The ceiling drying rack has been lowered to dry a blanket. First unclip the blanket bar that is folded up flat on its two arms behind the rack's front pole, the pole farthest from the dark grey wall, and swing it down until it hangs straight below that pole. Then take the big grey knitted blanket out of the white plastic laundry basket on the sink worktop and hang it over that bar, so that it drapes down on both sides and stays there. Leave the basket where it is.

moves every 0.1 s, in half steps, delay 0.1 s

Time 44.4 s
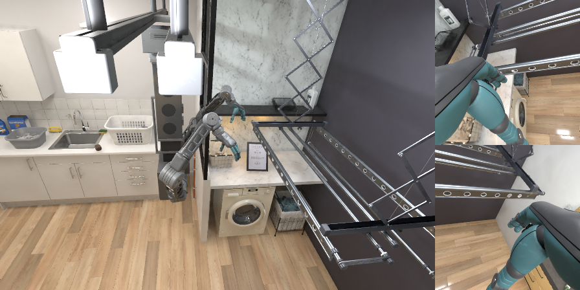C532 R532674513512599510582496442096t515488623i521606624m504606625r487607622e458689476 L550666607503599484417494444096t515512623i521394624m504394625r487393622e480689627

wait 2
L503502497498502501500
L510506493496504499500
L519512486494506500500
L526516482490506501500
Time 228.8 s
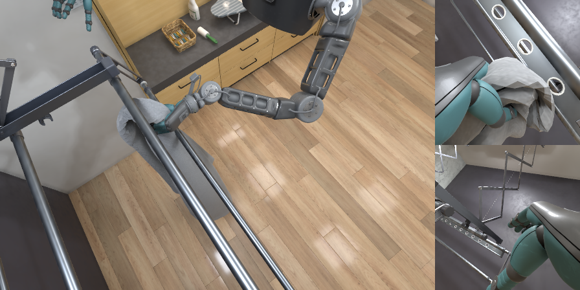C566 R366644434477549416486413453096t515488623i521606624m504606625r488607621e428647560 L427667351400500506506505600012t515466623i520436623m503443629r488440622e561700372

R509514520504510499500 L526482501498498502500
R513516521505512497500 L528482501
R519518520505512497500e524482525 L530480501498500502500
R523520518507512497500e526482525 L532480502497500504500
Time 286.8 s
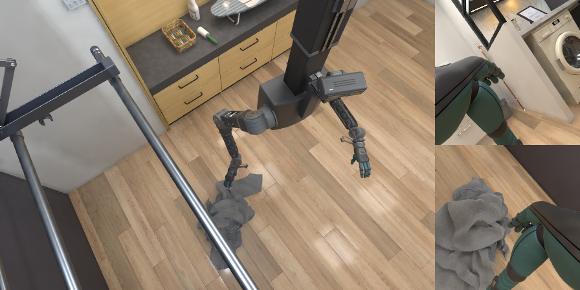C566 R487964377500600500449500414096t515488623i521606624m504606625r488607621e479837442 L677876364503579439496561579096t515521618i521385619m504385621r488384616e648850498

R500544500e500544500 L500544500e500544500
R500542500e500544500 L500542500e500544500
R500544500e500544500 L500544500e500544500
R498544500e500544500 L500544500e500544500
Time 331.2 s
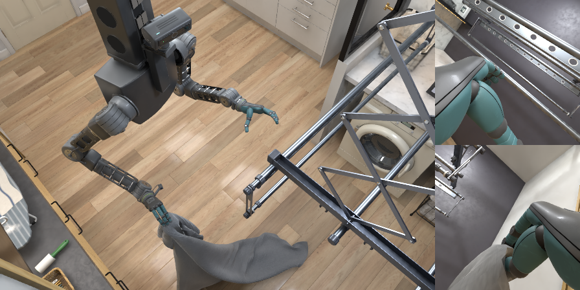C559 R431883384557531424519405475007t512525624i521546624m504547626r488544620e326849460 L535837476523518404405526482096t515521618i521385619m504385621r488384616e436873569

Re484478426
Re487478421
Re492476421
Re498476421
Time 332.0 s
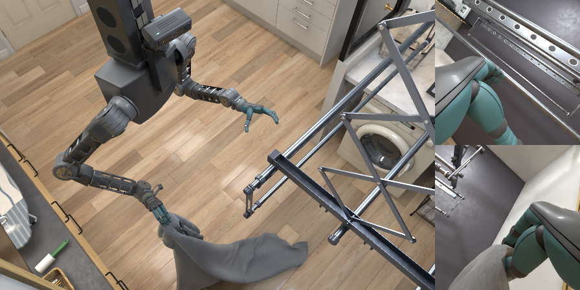C559 R431883385557532424519405475007t512525624i521546624m504547626r488544620e324841430 L535837476523518404405526482096t515521618i521385619m504385621r488384616e436873569

Re523474428
Re526476433
Re528476438
Re531478441
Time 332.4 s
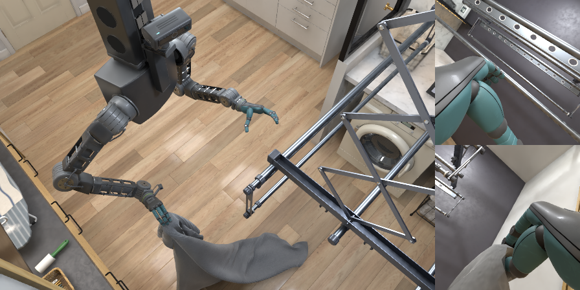C559 R431883385557532424519405475007t512525624i521546624m504547626r488544620e328836415 L535837476523518404405526482096t515521618i521385619m504385621r488384616e436873569

Re531478447
Re532482452
Re530482458
Re530484462
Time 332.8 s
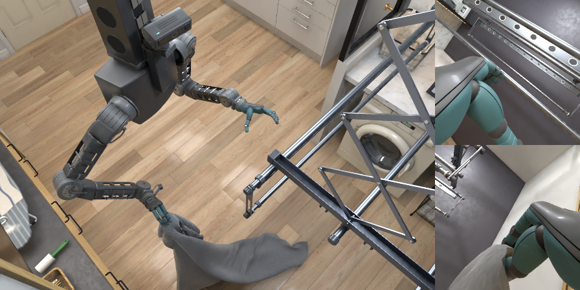C559 R431883385557532424519405475007t512525624i521546624m504547626r488544620e335832404 L535837476523518404405526482096t515521618i521385619m504385621r488384616e436873569

Re531486466
Re530486468
Re529488472
R499492497e526488475
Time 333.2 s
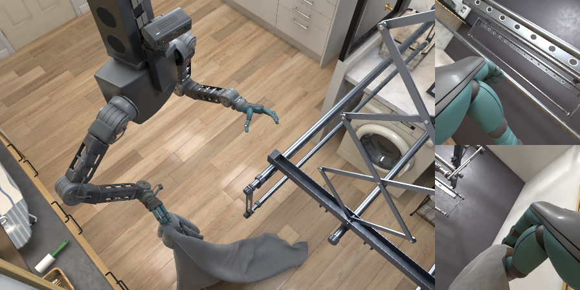C559 R431883385557532424519405475007t512525624i521546624m504547626r488544620e341829397 L535837476523518404405526482096t515521618i521385619m504385621r488384616e436873569

Re525490477
Re527490478
Re526490480
Re526490481
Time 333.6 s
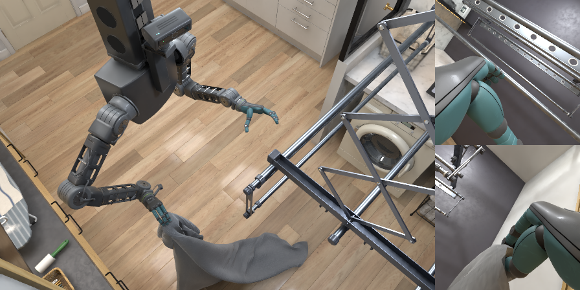C559 R431883384557532424519405475007t512525624i521546624m504547626r488544620e346827392 L535837476523518404405526482096t515521618i521385619m504385621r488384616e436873569

Re525492483
Re525492483
R501492498e522490485 L501500498499500502500t500501499i500495496m500495496r500495497
R502476494496498499500 L500496494497500501500t498509495i500490493m500490493r500491493e504500499
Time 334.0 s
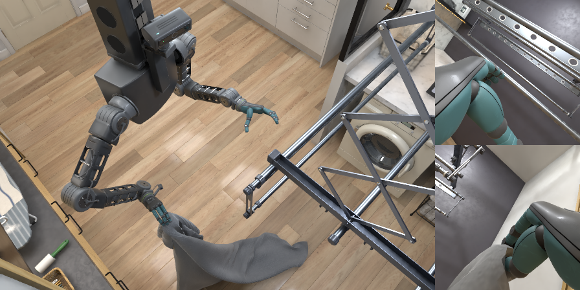C559 R431883384557532424519405474007t512525624i521546624m504547626r488544620e352825389 L535837476523518404405526482096t515521618i521385619m504385621r488384616e436873569

R504454489494496498500 L500494489497500501500t497508495r500492494e511500500
R504426482495492496500 L500492481497502503500t499507495i500495496e517502495
R506404477494490494500 L502488477497502503500t501503498r500498499e519502490
R507392473492488493500 L502486475496502505500e520504486
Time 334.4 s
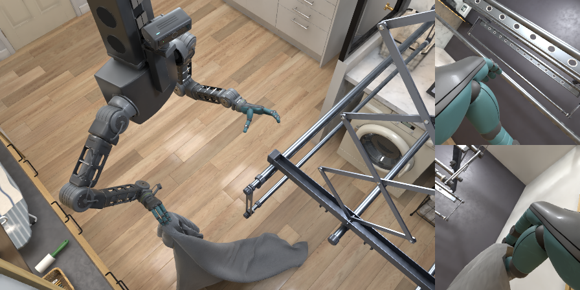C559 R431876383560530426519405476007t512524624i521546624m504547626r488544620e351818386 L535836474523517404405524482096t513530613i521376613m504375614r488376610e438873569

R509390474492486493500 L502486475496502505500e520504486
R509390475492486493500 L502488475496502505500e520502486
R509392475492488493500 L502488475497502503500e520502486
R509392474492488493500 L502488475497502503500e520502486
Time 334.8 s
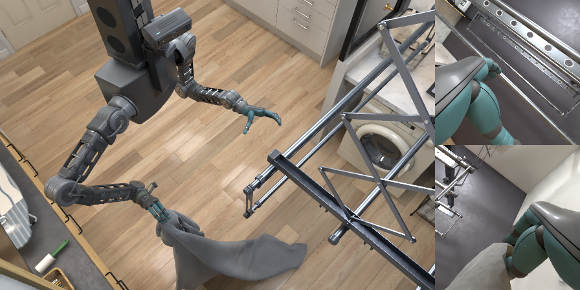C559 R433857379567526430517403481007t512525624i521546624m504548626r488544620e345800385 L535833470521515403404521482096t515531612i521376612m504375614r488375610e442874566

R510392472494488494500 L502486475495502502500e522502486
R511392470494486494500 L500486475496502505500e521500488
R513394469494486494500 L502488475496502505500e522500486
R518396466494486494500 L502488475496502505500e522500486
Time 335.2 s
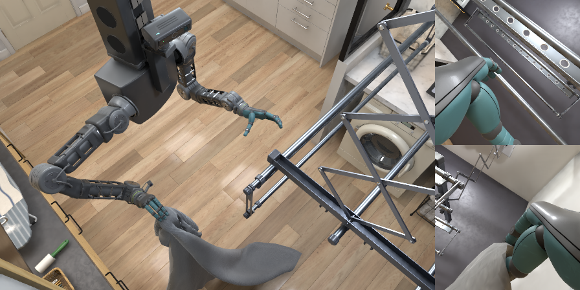C559 R436836374573522435516402485007t512525624i521546624m504548626r488544620e339782389 L536831465519513403403519483096t515531612i521376612m504375614r488375610e446874563

R521396465494486494500 L502488475497502503500e522500486
R522398461496484494500 L502486475497502503500e522498486
R525398460496484494500 L502486475495502502500e522498486
R525398458496484494500 L502488475494502504500e524498487
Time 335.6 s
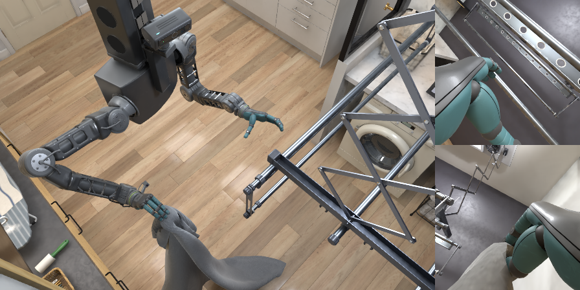C559 R440814367581518444515402490007t512525624i521547624m504548626r489543620e334768397 L536828460517511402402515484096t515531612i521376612m504375614r488375610e451874560

R528398457496484494500 L502486475496502505500e524498487
R531400456497484497500 L502486475497502503500e524496487
R533402454497482497500 L502486475497502503500e522496486
R539410450498482495500 L502488475497502503500e524496487
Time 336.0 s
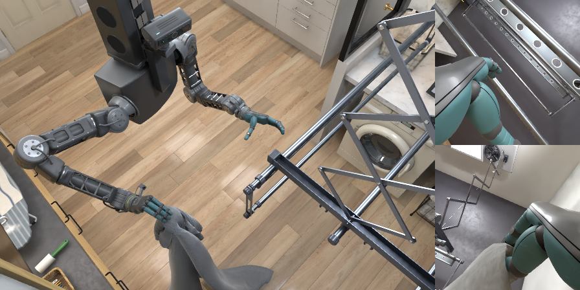C559 R447795359587516454515401493007t513525624i521547624m504548626r489543619e331762403 L536825455516508402402512485096t515531612i521376612m504375614r488375610e455873558

R548418447498480495500 L504486476496502505500e524496487
R558432444498478495500 L502486475496502505500e524496487
R565442442497476497500 L502486475496502505500e522496486
R569454442499476497500 L503486473495502502500e524494487
